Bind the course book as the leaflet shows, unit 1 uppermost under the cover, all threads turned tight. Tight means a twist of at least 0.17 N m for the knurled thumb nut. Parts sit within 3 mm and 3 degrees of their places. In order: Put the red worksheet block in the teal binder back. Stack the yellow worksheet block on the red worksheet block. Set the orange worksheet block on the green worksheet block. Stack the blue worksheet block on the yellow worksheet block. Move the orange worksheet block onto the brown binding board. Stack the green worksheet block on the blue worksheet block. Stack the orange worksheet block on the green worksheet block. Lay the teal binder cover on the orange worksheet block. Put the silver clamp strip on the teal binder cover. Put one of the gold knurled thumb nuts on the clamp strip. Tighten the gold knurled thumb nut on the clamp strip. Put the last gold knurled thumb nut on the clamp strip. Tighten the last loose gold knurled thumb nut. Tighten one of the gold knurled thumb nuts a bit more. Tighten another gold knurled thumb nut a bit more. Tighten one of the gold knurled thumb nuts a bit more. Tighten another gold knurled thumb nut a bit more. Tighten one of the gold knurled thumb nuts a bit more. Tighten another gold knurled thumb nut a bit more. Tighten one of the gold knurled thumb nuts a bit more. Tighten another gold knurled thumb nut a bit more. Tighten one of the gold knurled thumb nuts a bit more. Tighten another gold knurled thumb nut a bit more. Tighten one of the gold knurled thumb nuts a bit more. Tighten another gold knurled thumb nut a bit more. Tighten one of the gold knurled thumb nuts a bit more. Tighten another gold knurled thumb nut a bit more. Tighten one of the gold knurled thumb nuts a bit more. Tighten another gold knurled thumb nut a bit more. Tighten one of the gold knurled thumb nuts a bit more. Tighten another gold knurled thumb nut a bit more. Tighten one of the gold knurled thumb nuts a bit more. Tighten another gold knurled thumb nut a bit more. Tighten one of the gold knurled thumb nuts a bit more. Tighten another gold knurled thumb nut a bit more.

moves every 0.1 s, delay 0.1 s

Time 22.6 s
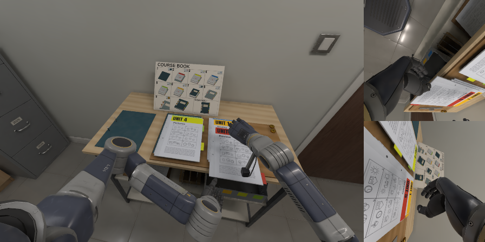C542 R564618360541559569420486559026t515524624i521565625m504566625r487568622l473570609e601618250 L531641313549526583513403522026t515474624i521432626m504432625r488432622l473430609e451596317

R501498463498478470500t501515497i500495499m500497499
R502500463498478471500t499500500i500501500m500501500
R503503463499478471500t499498501e532453480
R504506463499478471500i500504501
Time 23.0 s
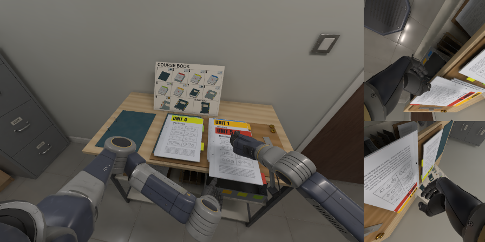C542 R564617343537540584409531525023t515528624i521565625m504567625r487568622l473570609e620598239 L530641314549526583513403522026t515474624i521432626m504432625r488432622l473430609e450596317

R505509463499478471500
R506511464499478471500 L499499500
R508513464499478470500
R509515464499478470500 L499500500
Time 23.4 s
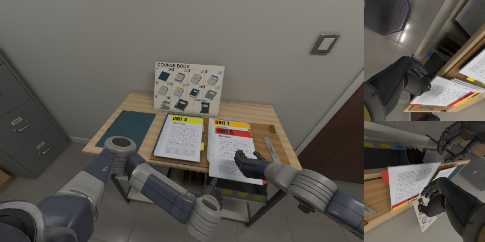C542 R567621328522527594428569497026t515526624i521567625m504567625r487568622l473570609e627577230 L530640314549526583513403522026t515474624i521433626m504432625r488432622l473430609e450596317

R511518464499478471500 L499500500
R512520464499478471500
R512522465499477471500
R512524468500478473500 L499499500500500499500
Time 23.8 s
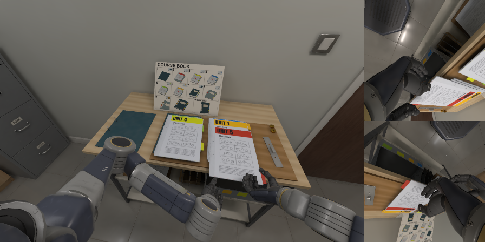C542 R570628314503523597463591480026t515526624i521567625m504567625r487568622l473570609e628564224 L530641314549526583513403522026t515474624i521432626m504432625r488432622l473430609e450596317

R513525474500480475500
R511523482499485479500
R507517495499491488500e500506504
R502510503500496495500e501507507 L499500500
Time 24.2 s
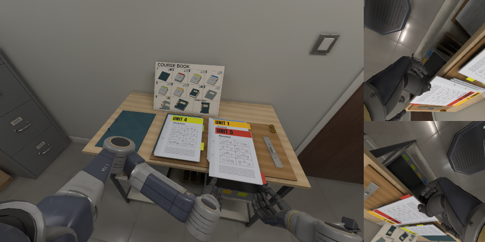C542 R575640305484525595503597475026t515526624i521567625m504567625r487568622l473570609e628561220 L530641314549526583513403522026t515474624i521432626m504432625r488432622l473430609e450596317

R500504503e501502507
Re500502502
R499499499
hold
